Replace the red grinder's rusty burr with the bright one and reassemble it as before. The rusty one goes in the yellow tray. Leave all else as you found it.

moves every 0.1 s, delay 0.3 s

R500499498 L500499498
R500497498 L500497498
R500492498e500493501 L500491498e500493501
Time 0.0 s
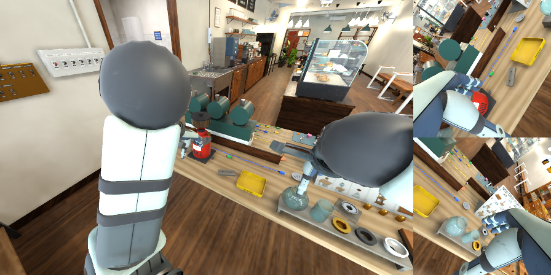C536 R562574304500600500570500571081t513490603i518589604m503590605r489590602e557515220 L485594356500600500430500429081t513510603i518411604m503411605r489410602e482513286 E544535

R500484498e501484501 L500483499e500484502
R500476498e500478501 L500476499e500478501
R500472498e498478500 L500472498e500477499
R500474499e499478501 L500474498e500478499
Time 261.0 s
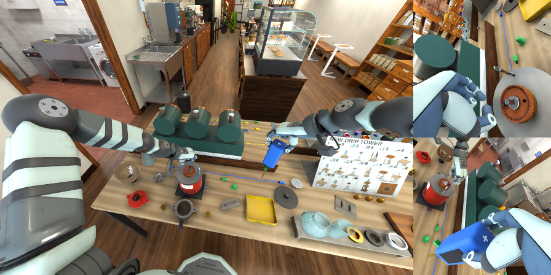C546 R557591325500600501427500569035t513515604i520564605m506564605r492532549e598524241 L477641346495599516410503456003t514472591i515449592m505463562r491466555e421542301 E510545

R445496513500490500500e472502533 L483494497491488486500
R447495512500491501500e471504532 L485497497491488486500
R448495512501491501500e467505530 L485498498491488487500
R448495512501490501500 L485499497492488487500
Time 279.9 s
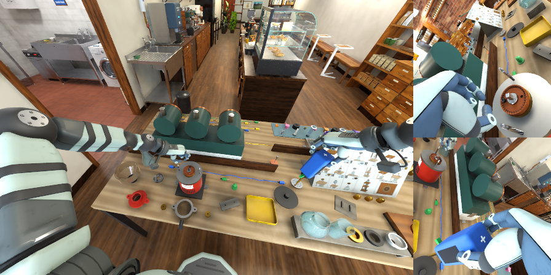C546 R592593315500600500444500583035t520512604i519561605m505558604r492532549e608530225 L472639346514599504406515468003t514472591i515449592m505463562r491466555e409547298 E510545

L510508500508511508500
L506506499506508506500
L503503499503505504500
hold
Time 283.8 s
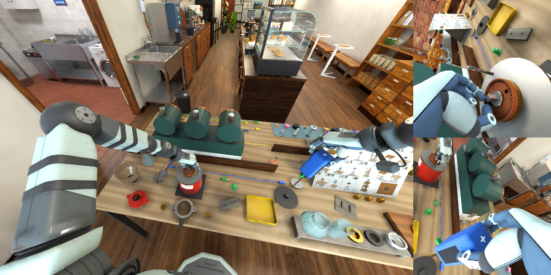C546 R591593315500600500444500583035t520512604i519561605m505558604r492532549e608530226 L479652347499598521400500494001t514471591i515451592m505463562r491466555e425549306 E510545

Lt500498498m500500498r500500498
hold
Lm500500497r500500498
hold
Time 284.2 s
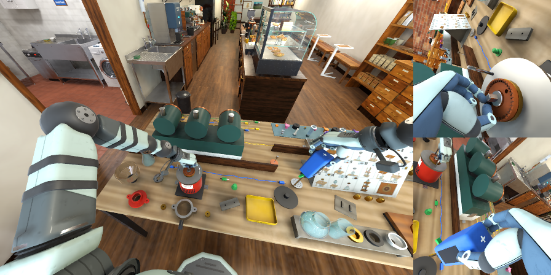C546 R591593315500600500444500583035t520512604i519561605m505558604r492532549e608530226 L479652347499598521400500494000t514471591i516454592m505463562r491466555e425549306 E510545

hold
hold
hold
L499498499
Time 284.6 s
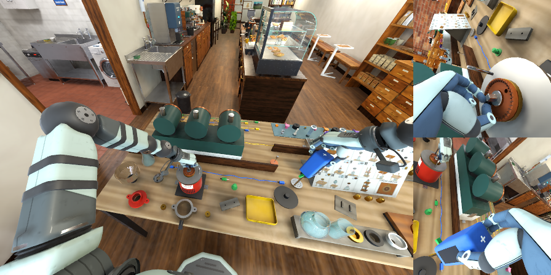C546 R591593315500600500444500583035t520512604i519561605m505558604r492532549e608530226 L479652347499598521400500494000t514470590i516454592m505463559r491466553e426549306 E510545

L499496499
hold
hold
hold
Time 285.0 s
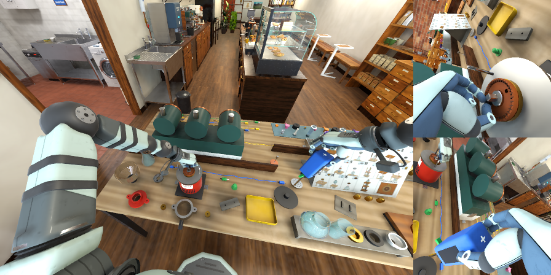C546 R591593315500600500444500583035t520512604i519561605m505558604r492532549e608530225 L479652347499598521400500494000t514470590i516454592m506463559r491466553e425549306 E510545

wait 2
L499497498
L500496498
L499494499
L499493499
L499487499
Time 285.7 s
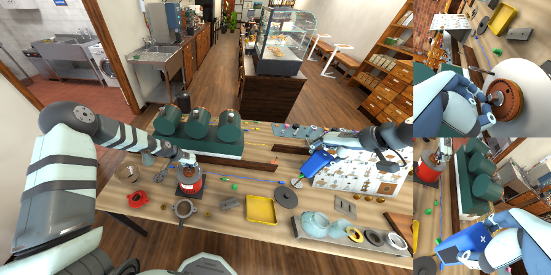C546 R591593315500600500444500583035t520512604i519561605m505558604r492532549e608530225 L479651347499598521400500494000t514470590i516454592m506463559r491466553e425548306 E510545

L497480499
L486473502
L472472504499499499500e479488484
L456481508e472495484
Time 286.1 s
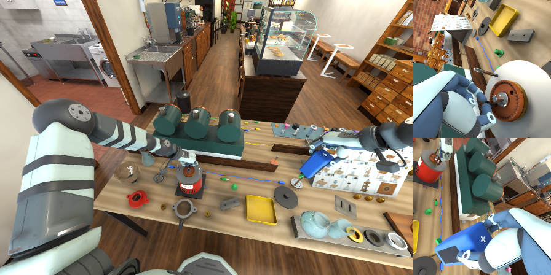C546 R591593315500600500444500583035t520512604i519561605m505558604r492532549e608530225 L479648346499598521400500494000t514470590i516454592m506463559r491466553e425546305 E510545

L446493510500499499500e471504488
L445506510500499499500e475512494
L450517509e479520499
L460532507
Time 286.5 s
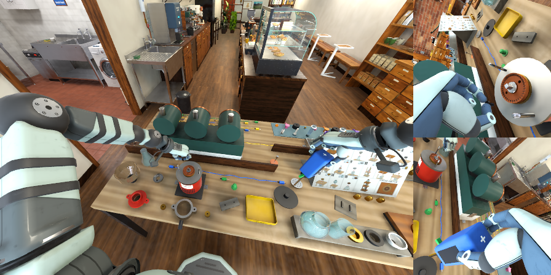C546 R591593315500600500444500583035t520512604i519561605m505558604r492532549e607530226 L469638349499598520400500493000t514470590i516454592m506463559r491466553e417540299 E510545

L468544505
L472550504500499500500
L473551504
L473550504500500499500
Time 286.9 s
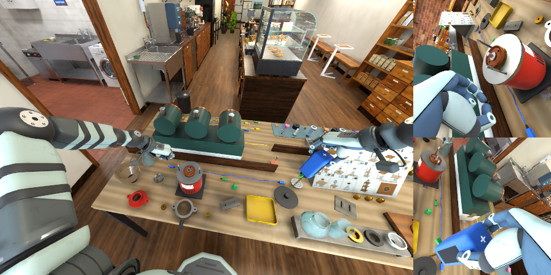C546 R591593315500600500444500583035t520512604i519561605m505558604r492532549e608530226 L449645354500598520400502492000t514470590i516454592m506463559r491466553e408548297 E510545

L474549504500500499500
L476545504
L480539503
L487528501
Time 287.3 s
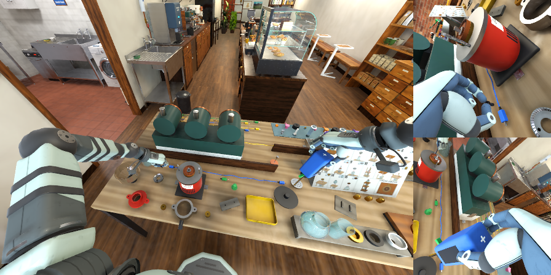C546 R591593315500600500444500583035t520512604i519561605m505558604r492532549e608530225 L438666356500598519400502491000t514470590i516454592m506463559r491466553e406566302 E510545

L494518500
L499508499
hold
hold
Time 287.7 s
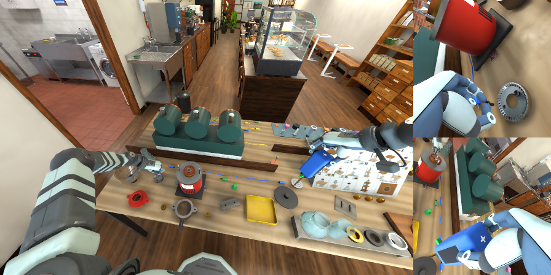C546 R591593315500600500444500583035t520512604i519561605m505558604r492532549e608530225 L430683358501598519400503491000t514470590i516454592m506463559r491466553e407584303 E510545

hold
hold
hold
hold
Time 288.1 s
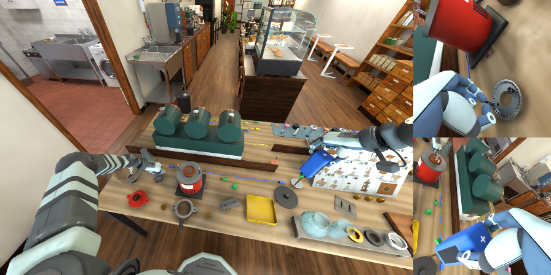C546 R591593315500600500444500583035t520512604i519561605m505558604r492532549e608530225 L429685358501598520400503491000t514470590i516454592m506463559r491466553e407587303 E510545

hold
hold
L501498499
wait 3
L500500499499500500500
L500501499499500501500
L500501499498500502500
L500501499498500502500
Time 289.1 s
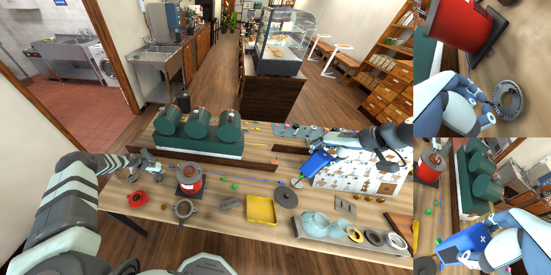C546 R591593315500600500444500583035t520512604i519561605m505558604r492532549e608530225 L430685358501598520400503491000t514470590i516454592m506463559r491466553e407586303 E510545

L500501499498500502500
L500501498498500502500
L500501498497500502500
L500501499
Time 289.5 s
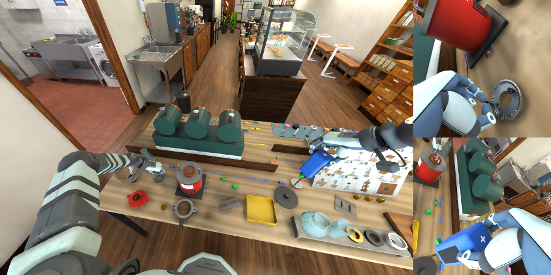C546 R591593315500600500444500583035t520512604i519561605m505558604r492532549e608530225 L429686358499599517400500491000t514470590i516454592m506463559r491466553e408587304 E510545

L500501499498500501500
L500501499498500501500
hold
hold
